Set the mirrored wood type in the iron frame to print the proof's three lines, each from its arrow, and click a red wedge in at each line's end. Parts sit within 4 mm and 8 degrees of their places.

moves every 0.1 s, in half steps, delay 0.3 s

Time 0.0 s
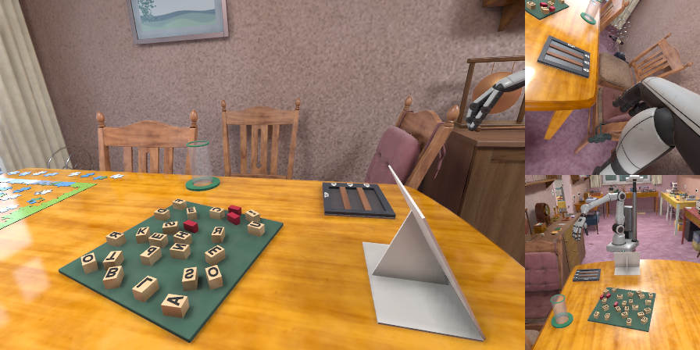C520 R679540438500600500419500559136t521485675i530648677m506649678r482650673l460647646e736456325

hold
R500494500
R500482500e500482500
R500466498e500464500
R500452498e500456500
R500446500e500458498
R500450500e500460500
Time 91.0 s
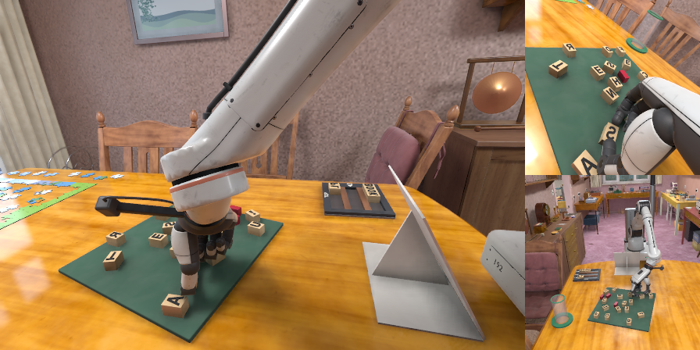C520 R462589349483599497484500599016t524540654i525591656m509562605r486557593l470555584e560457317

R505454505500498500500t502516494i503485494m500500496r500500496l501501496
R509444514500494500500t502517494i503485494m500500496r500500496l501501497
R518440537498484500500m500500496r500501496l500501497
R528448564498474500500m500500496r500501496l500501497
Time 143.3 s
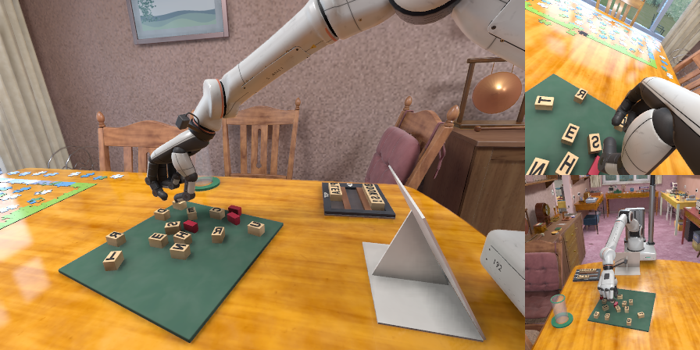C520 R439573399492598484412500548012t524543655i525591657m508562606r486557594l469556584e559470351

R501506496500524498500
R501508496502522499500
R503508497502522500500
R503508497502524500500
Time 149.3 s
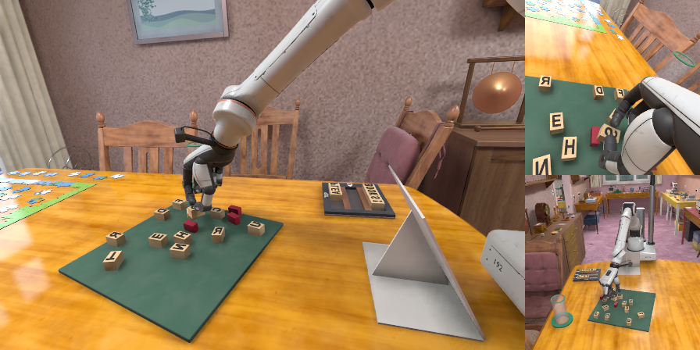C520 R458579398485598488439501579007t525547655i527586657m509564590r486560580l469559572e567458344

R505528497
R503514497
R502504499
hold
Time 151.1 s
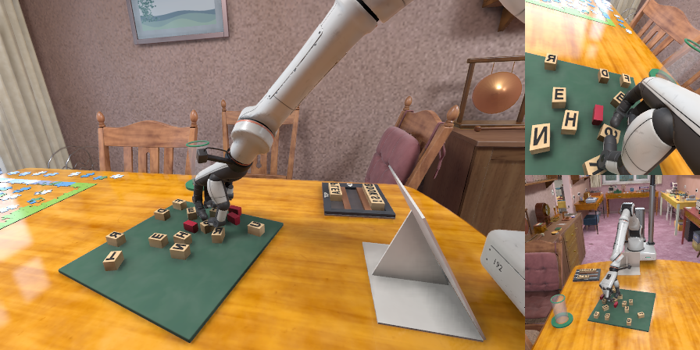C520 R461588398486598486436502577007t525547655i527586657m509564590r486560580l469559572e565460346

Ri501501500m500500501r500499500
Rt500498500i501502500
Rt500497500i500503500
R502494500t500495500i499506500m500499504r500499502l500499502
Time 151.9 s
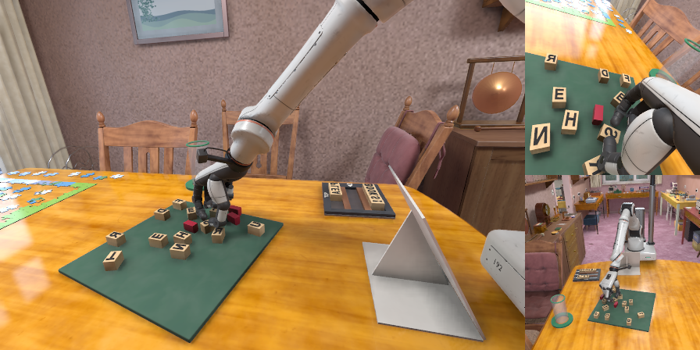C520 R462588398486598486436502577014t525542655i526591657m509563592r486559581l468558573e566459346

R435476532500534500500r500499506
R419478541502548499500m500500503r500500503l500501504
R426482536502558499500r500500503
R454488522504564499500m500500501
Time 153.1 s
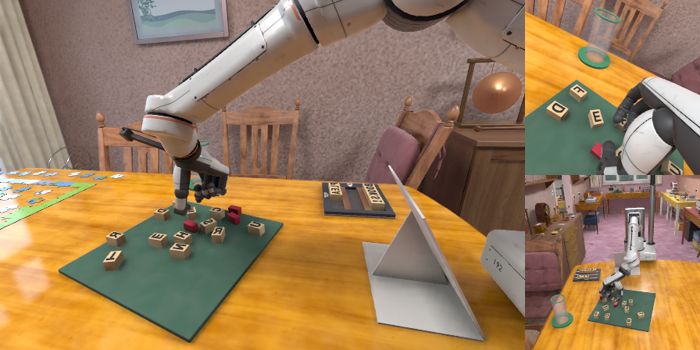C520 R456579400483598508550502586022t524536655i524597656m509562605r486557594l470556584e547478337

R512526493499524498500
R507522497499510498500
hold
hold
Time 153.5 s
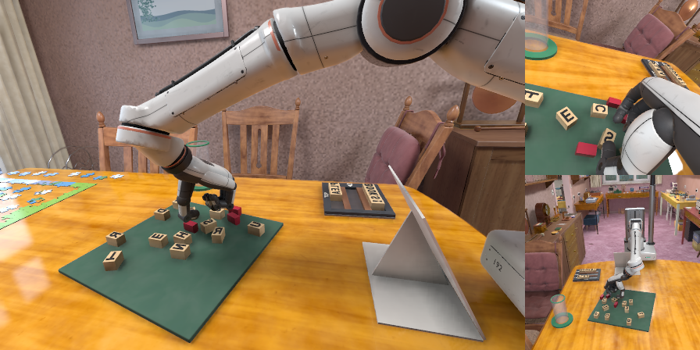C520 R461584397488598513577501564022t524536655i524597656m509562605r486557594l470556584e542490337

R502498500
hold
R502500500
R502504499500496500500
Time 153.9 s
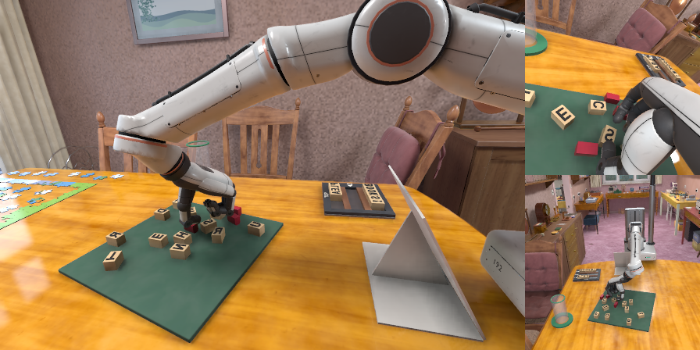C520 R461586397489599513578501563022t524536655i524597656m509562605r486557594l470556584e541492337

R504510499498492500500
R502512499
R502508500
R502504500500498500500
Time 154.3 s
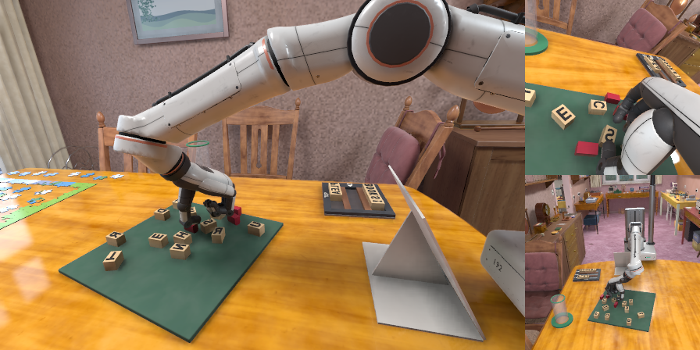C520 R461587397489599512576501565022t524536655i524597656m509562605r486557594l470556584e541491337

hold
hold
hold
Rt500505500i500495500
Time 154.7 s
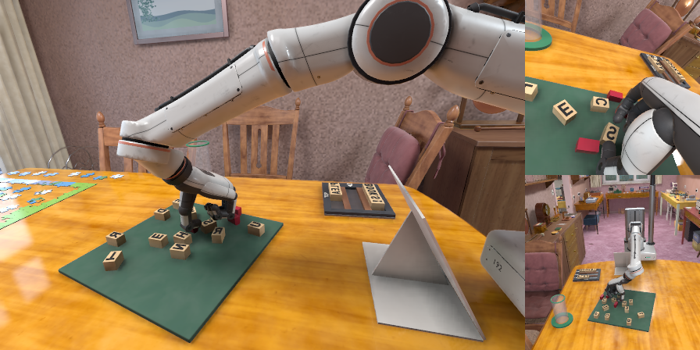C520 R462589397489599511575501566022t524536655i524597656m509562605r486557594l470556584e541491337

R502498499500502502500
hold
R502498500500500500500t500502500i500495500
Rt500499499i500497499r500500499
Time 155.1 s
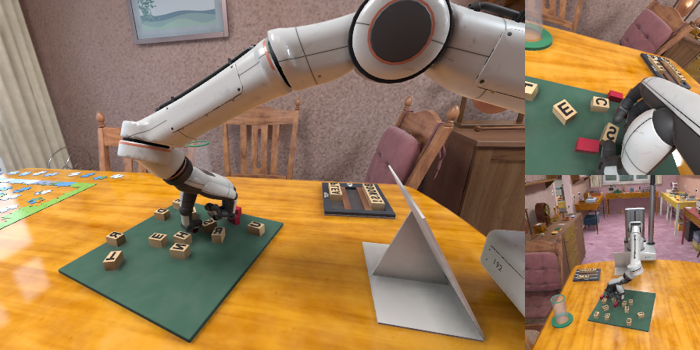C520 R461588397489599511575501566016t524540655i524593656m509562605r486557594l470556584e541491337

Rt500506497i501492497m500500496r500500496l501500497
Rt501512495i502488494m500500495
Rt502514495i503487494m500500495r500500496l501501496
Rt502516494i503485494m500500495r500500496l501501496
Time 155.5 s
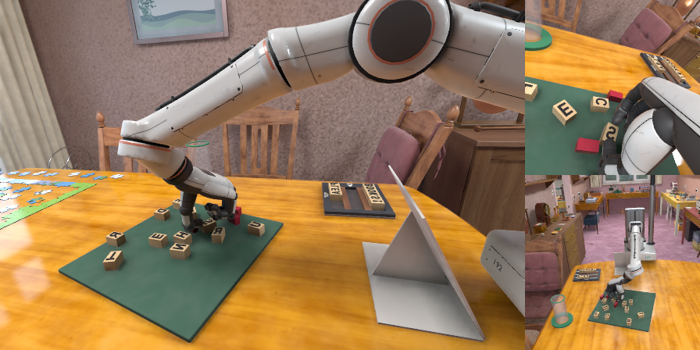C520 R461588397489599511575501566015t524540654i524591656m509562603r486557592l470556583e541491338

Rm500500496r500500496
Rt502517494m500500496r500501496l500501497
Ri502485493m500500496r500501496l500501497
R502496499m501500496r499501496l500501497
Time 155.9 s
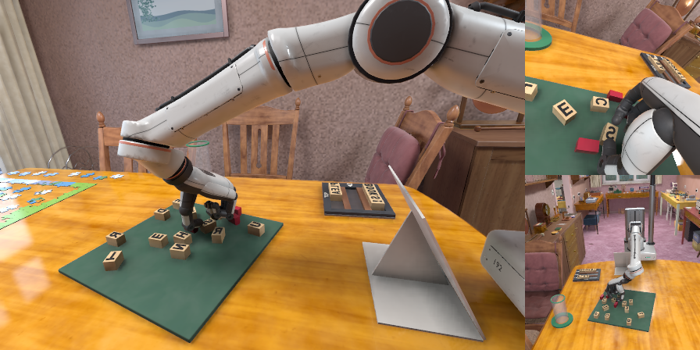C520 R461588397489599511575501566015t524540655i525591656m509562597r486557587l470557578e541491338

R502486499m501500496r499501496l500501497
R502474500m500501497l500501497
R503456505500498500500t501516493m500501497r500502498
R505446514500494500500
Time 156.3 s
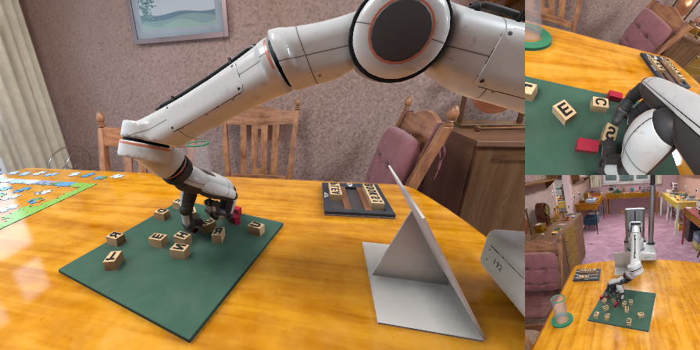C520 R462588397489599511575501566015t525540655i525591657m509562592r486558582l469558575e541490337

R510446535500486500500
R518458562500478500500i502486494m500501499r499502499
R526468592500466502500
R531480612499456504500
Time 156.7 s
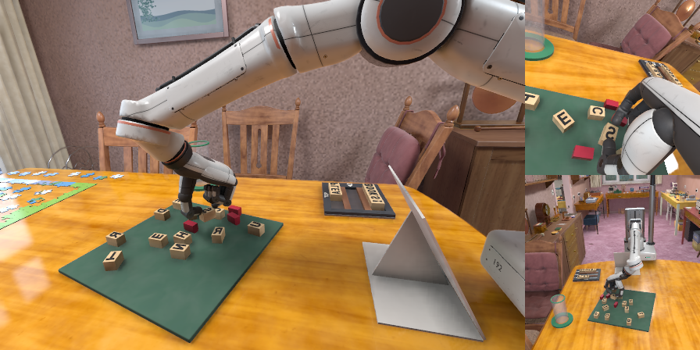C520 R462578400488599511571501570015t524540655i525591657m509563589r486560580l469559573e544484338

R539488624499450504500
R543494625499448504500
R548494618499446504500t501515494
R555494609501444504500
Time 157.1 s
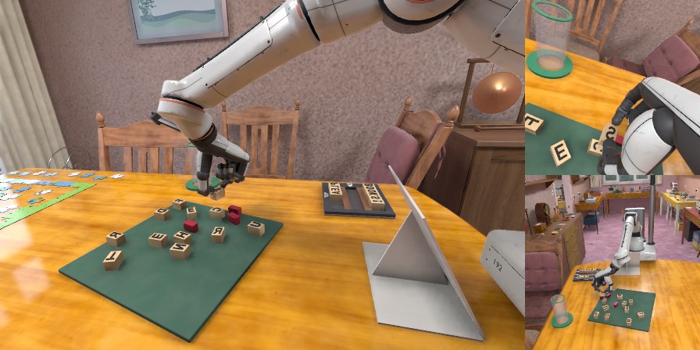C520 R468573423485599505547503588016t524540655i524591657m509564589r485561580l469559572e554473347

R558494594501446504500
R560496578499450504500
R558496559499456504500
R554496539501462502500
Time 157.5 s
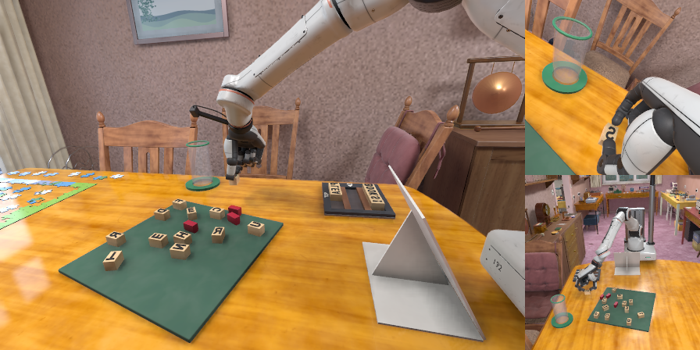C520 R480573448483599496502505600016t524540655i524591657m509564589r485561580l469559572e567466357

R548496524501468502500
R544496514500472502500
R543498508500476502500
R540498503500478502500
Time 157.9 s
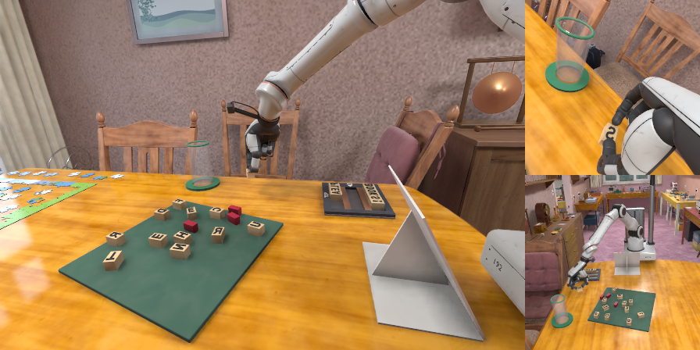C520 R490573455484598491477505597016t524540655i524591657m509564589r485561580l469559572e576462363

R539496501500478502500
R538498496498478501500
R538498495498480500500
R541498491498480500500
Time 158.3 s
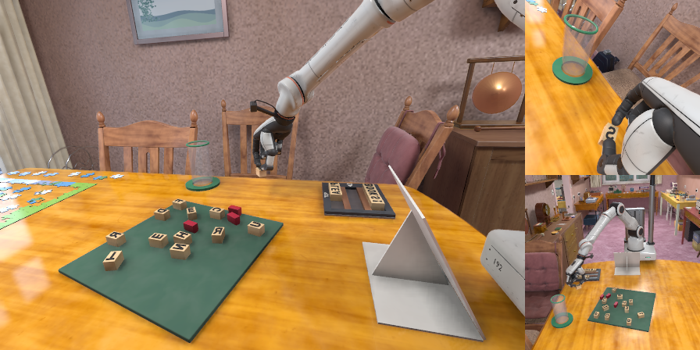C520 R499573457486598488460505592016t524540655i524591657m509564589r485561580l469559572e582459365

R542498487498478500500
R544498486498478500500
R547498484498476500500
R550500479498474501500
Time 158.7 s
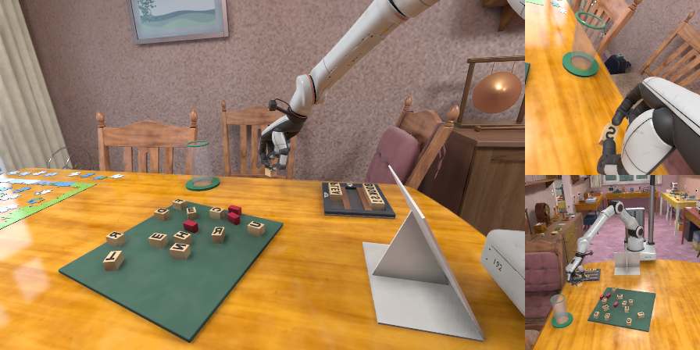C520 R507573455488598485446506584016t524540655i524591657m509564589r485561580l469559572e587457365

R557500474498470501500
R562498471498468500500
R570500465498464500500
R577500459496460499500
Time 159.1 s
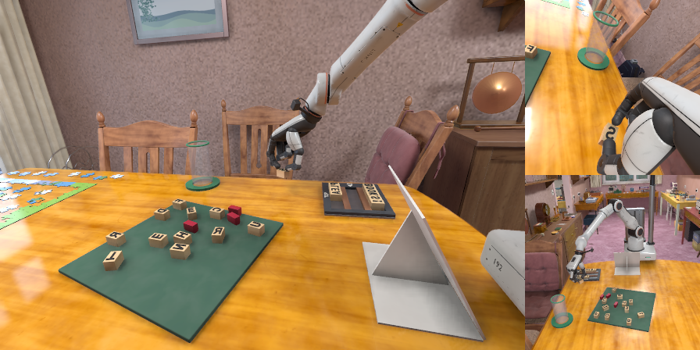C520 R518573451491598483431506572016t524540655i524591657m509564589r485561580l469559572e593454366

R589502451496456499500
R594504448497454497500
R590512447497454497500
R584520450495458497500
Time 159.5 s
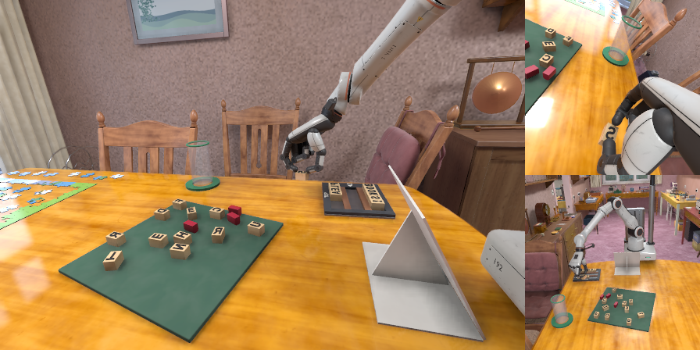C520 R535573443497598481413507549016t524540655i524591657m509564589r485561580l469559572e601451365

R565528460495468497500
R543534473497478497500
R520530484497488497500
R508520494
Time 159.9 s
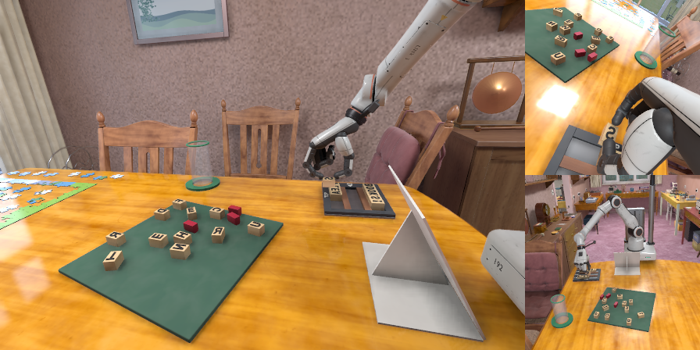C520 R553578433503598481402508521016t524540655i524591657m509564589r485561580l469559572e607450365

R500508498
hold
R501498496
hold
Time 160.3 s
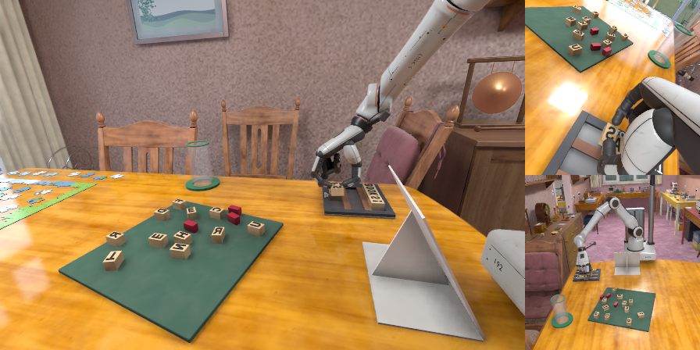C520 R555582432505598479402509517016t524540655i524591657m509564589r485561580l469559572e607452368

hold
R500500498
R501504496502502499500
R501514496
R501520496
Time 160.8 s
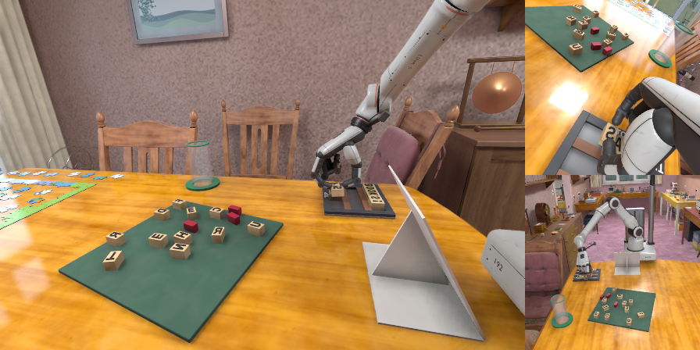C520 R555582432505598479402509517016t524540655i524591657m509564589r485561580l469559572e607452368

R500514498
hold
hold
hold
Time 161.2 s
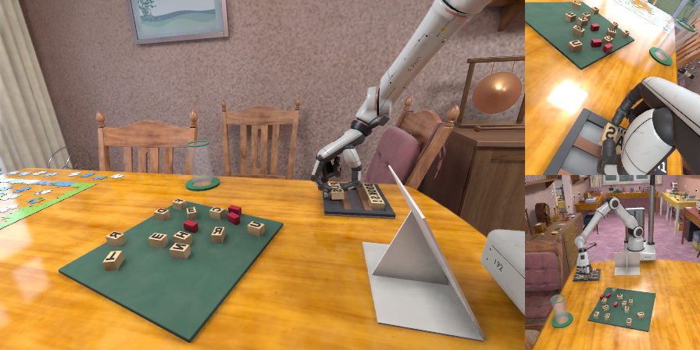C520 R555586431506598480402510518016t524540655i524591657m509564589r485561580l469559572e606453369

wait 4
R499502498
R500506498
R500508500
R498504500
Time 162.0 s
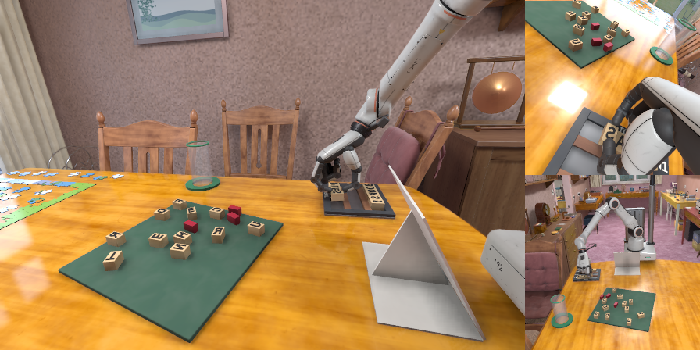C520 R555586431506598480402509518016t524540655i524591657m509564589r485561580l469559572e606453369

R496502499501500502500
R500504498503500507500
R504506499502500509500
R506508499502500511500
